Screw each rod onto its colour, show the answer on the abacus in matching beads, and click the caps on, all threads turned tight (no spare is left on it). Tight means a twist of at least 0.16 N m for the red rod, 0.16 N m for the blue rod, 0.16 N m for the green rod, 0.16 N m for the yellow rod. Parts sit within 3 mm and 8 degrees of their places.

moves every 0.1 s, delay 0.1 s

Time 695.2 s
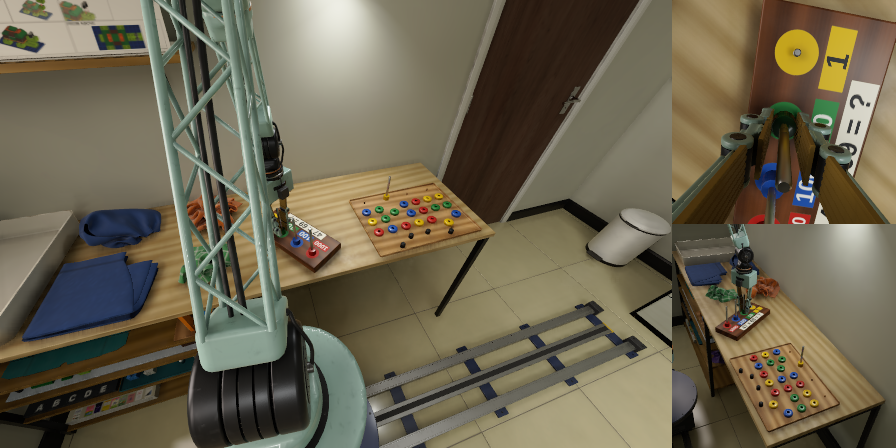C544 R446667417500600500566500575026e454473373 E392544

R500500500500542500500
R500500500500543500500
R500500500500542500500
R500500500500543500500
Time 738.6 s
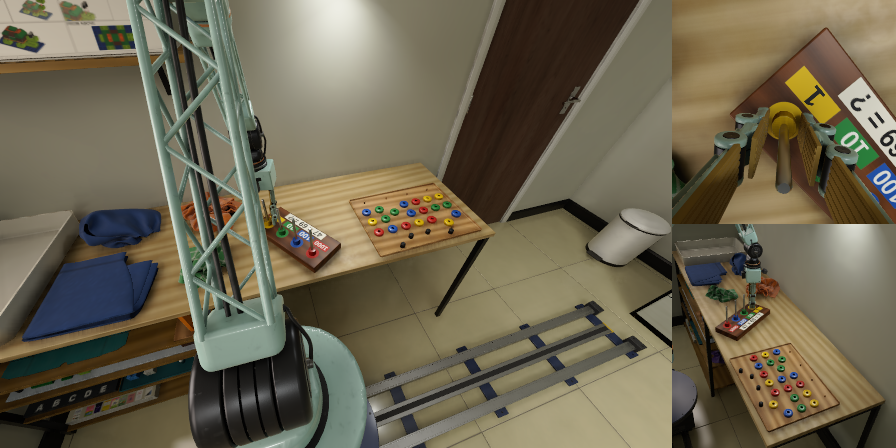C544 R431667429500600500599500511035e444478376 E392544

R500500500500458500500
R500500500500458500500
R500500500500458500500
R500500500500458500500
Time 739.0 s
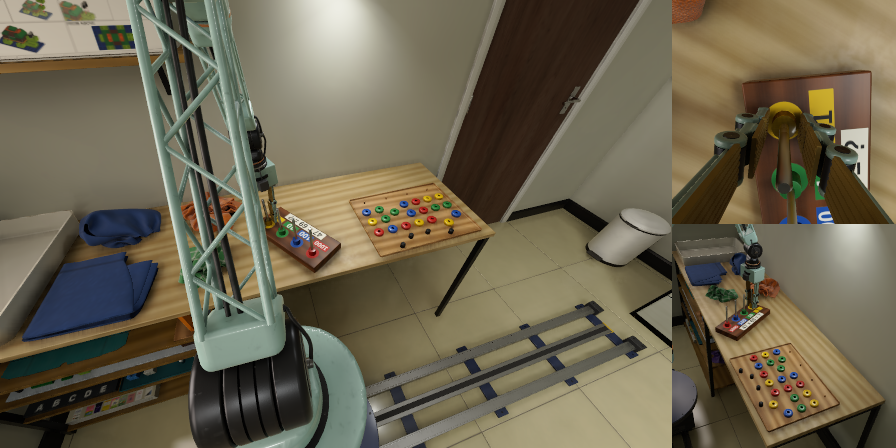C544 R431667429500600500574500567035e444478376 E392544

R500500500500457500500
R500499500500457500500
R500500500500458500500
R500500500500458500500
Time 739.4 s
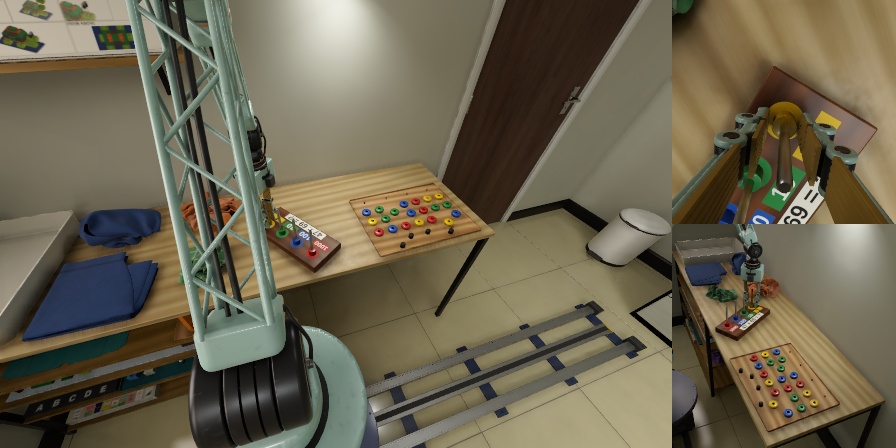C544 R431667429500600500521500598035e444477376 E392544

R501500500500458500500
R500500500500458500500
R500500500500458500500
R500500500500458500500
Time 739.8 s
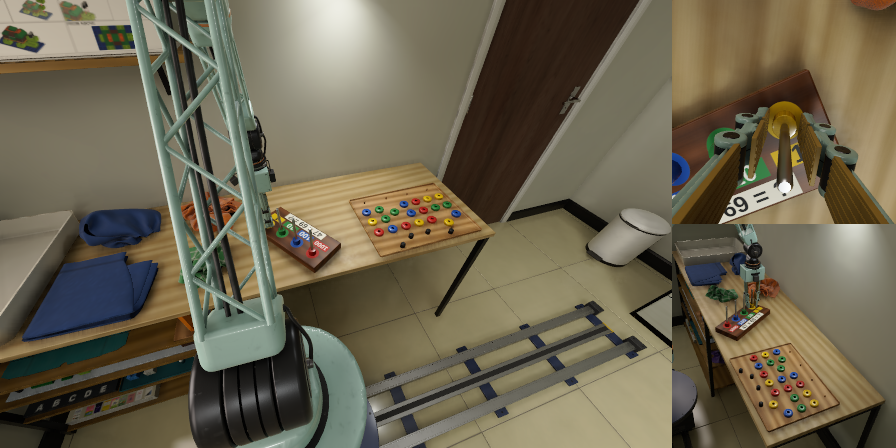C544 R431667429500600500460500592035e444477376 E392544

R500500500500458500500
R500500500500458500500
R500500500500458500500
R500500500500462500500
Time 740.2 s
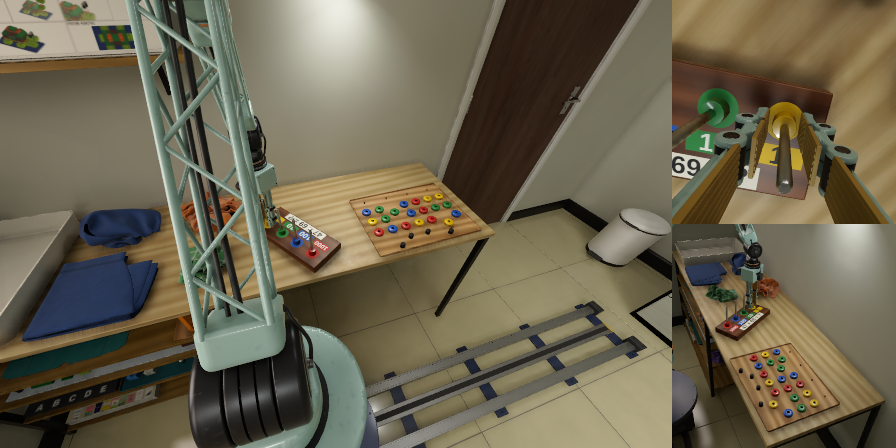C544 R431667429500600500414500551035e444477376 E392544

R500500500500469500484
R500500500500478500500
R500500500500486500500
R500500500500493500500
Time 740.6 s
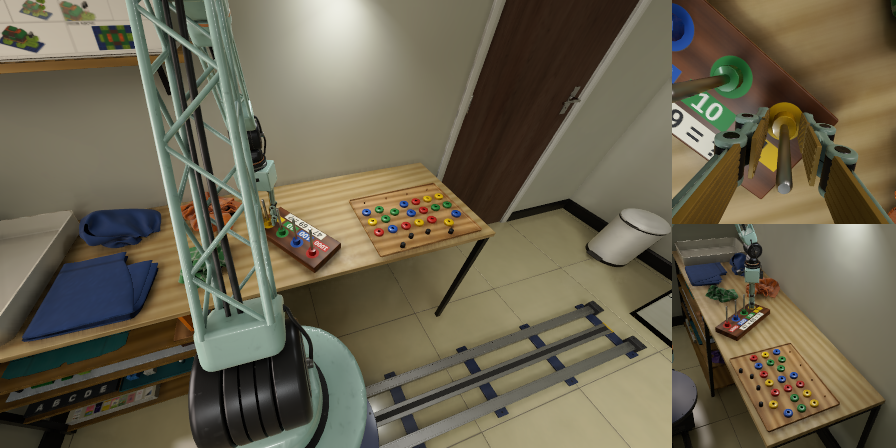C544 R431667429500600500400500507035e444477376 E392544

hold
hold
hold
hold
R500500500500517500500
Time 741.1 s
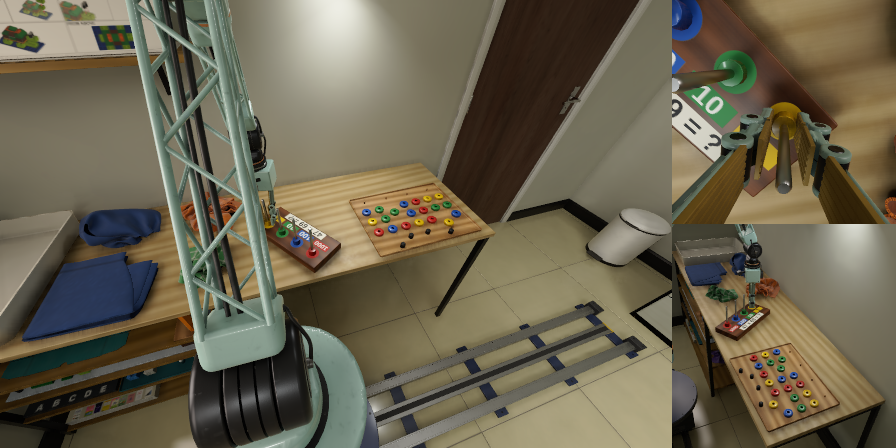C544 R431667429500600500400500501026e444477376 E392544

R500500500500535500500
R500500500500543500500
R501500500500542500500
R501500500500542500500
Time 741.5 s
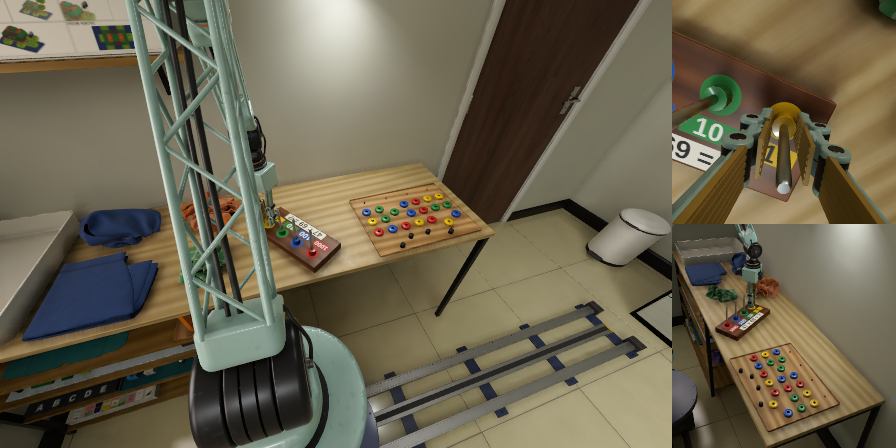C544 R431667429500600500412500547026e444477376 E392544

R501500500500542500500
R500500500500543500500
R500500500500543500500
R501500500500543500500
